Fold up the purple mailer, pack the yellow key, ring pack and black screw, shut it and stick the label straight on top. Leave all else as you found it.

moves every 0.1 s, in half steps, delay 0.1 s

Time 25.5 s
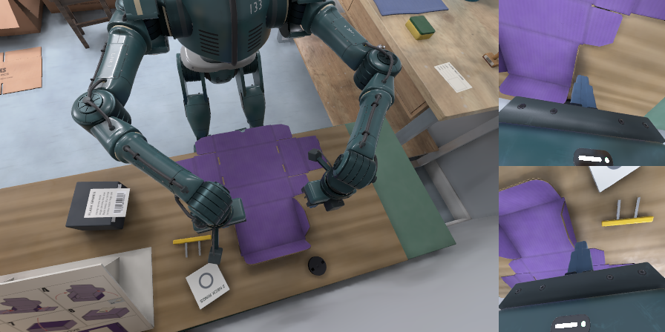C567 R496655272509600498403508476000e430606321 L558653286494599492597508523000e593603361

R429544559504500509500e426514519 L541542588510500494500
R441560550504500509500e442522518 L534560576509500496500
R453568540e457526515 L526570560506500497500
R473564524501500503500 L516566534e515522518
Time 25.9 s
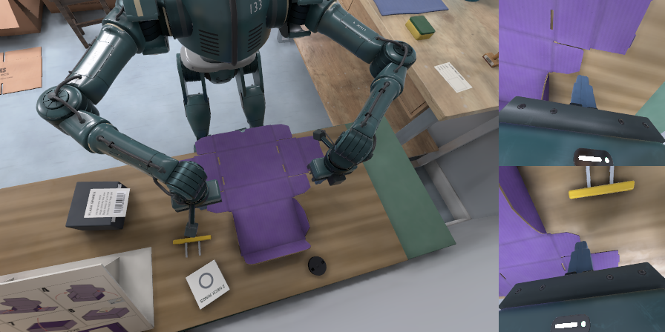C567 R479664287501600499403501476000e413608325 L568662307499600498597501523000e606607372

R491552509 L503552511503500499500e503514504
R507530504 L491530500
R518516505502500501500 L484510496
R524516506 L478508495
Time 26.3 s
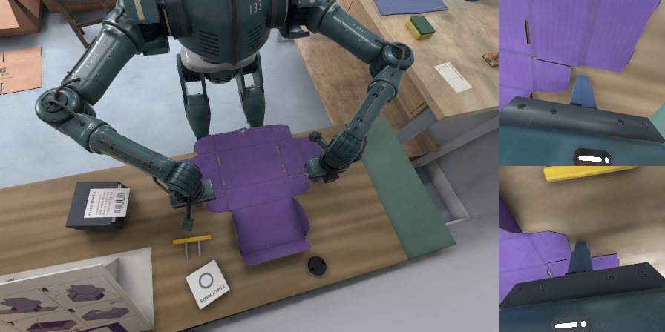C567 R475673290500600499403500476000e410612326 L569672312500600500597500523000e608610375

R521514507 L478506495
R519506506 L484498496
R518496505 L492488498
R511482504 L496476498
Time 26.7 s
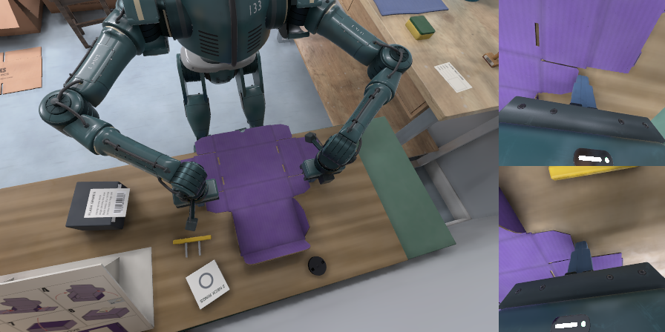C567 R478673291499600500403499476000e412612325 L566672311501600500597499523000e607610373

R511470504 L490466497
R518462505 L482462495
R525460505 L476460494
R535462508 L468462492
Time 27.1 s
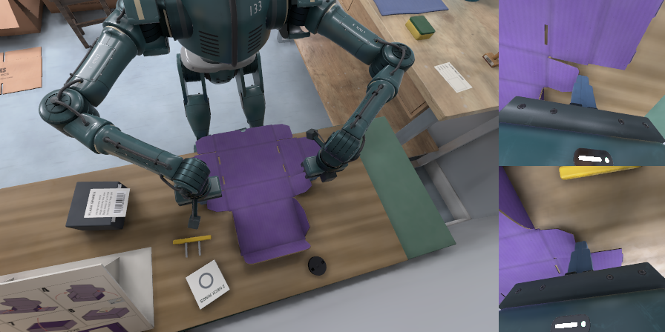C567 R479668291499600500403499477000e413611325 L565666311501600500597499524000e606608372

R543468510 L459468491
R551480512502498492500e524488493 L454482488499500506500
R552494513502498488500 L451496489498500512500
R549504511504500484500 L454504488496500516500
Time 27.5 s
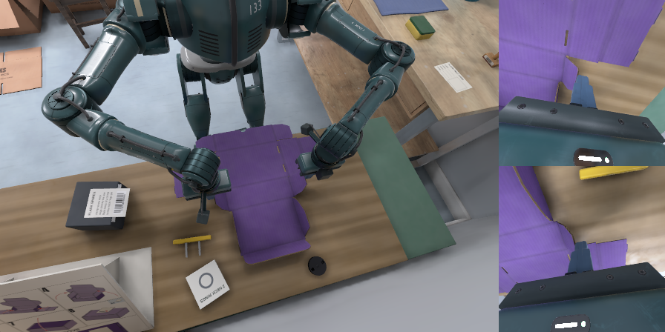C567 R487660293501600500403501476000e418607323 L558658309499600500597501524000e603605369

R546506512504500480500 L456506489494500519500
R544512511505500478500 L456512489495500522500
R543520510505500478500 L456522489495500522500
R538530509505500478500 L459530491495500522500
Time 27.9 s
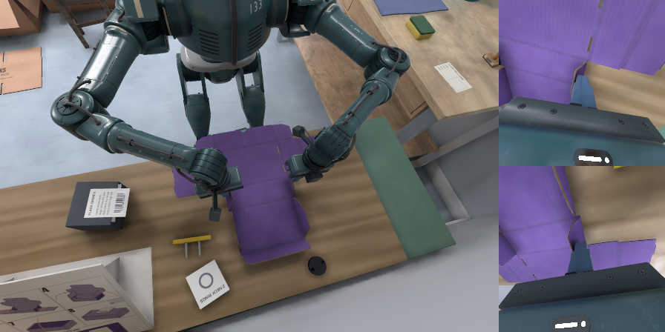C567 R497662296514599503404515476000e420610323 L548660307486599496596515523000e601608368

R532536508504500480500 L467536493496500520500
R524538506505500482500 L478538495497500519500
R516536504504500484500 L486536497496500516500
R506522501 L494522499
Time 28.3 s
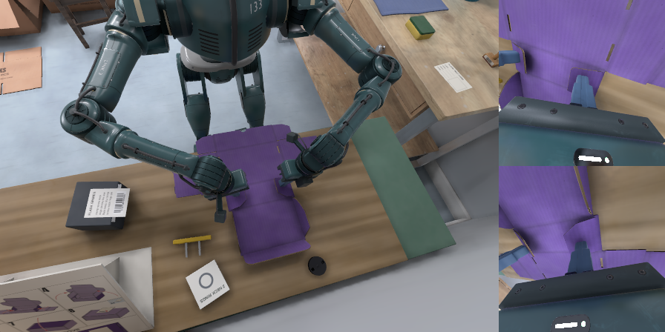C567 R504669297529595507407530477000e420618324 L541667305471595493593530523000e601615368

R502508501 L498504499
R498492499499500506500 L502486501504502493500
R492470498497500514500 L508466502503500486500e493466487
R486450497496500520500e516454488 L516448504503500481500e494454490
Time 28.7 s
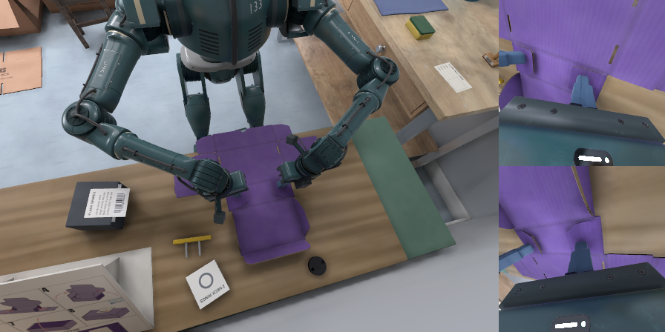C567 R505670297531595508408532478000e419619324 L540668305469595493592532522000e601616369

R480442496495500522500 L522442505505500478500
R470442493496500520500 L531442506505500478500
R464446491497500519500 L536446506505500482500
R476466494498500512500 L527466505504500489500
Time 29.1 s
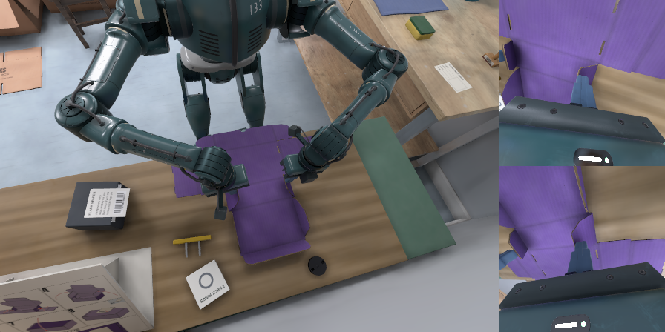C567 R500658296517599504404517477000e422609322 L545656306484599496596517523000e600607366

R492490498
hold
hold
hold
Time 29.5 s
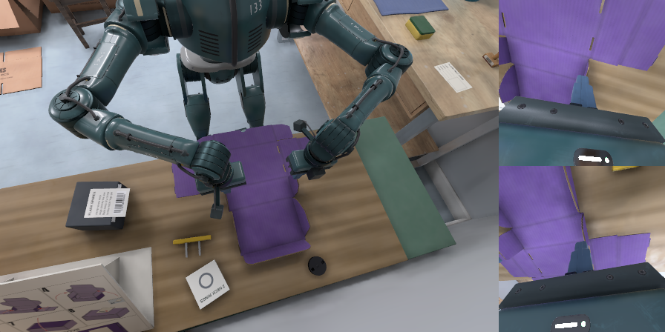C567 R497654296511599503403512477000e422606322 L548652307489599498597512523000e600604366

R500500500
hold
R479500525499500502500 L508500532499500497500
R447500564497500505500 L519500581500500496500
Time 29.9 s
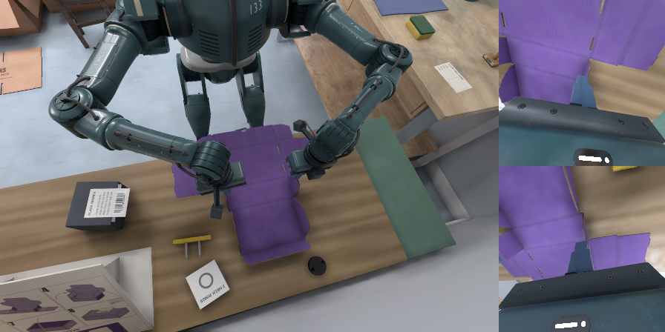C567 R497654296511599503403512477000e422606322 L548652307489599498597512523000e600604366

R426500589498500508500e420494525 L527500613501500494500e561496563
R422504596500500509500e421492532 L529504621504500493500e558492568
R424518593500500509500 L530516617505500491500e550498566
R426534589500500509500 L529532614505502491500e544510565
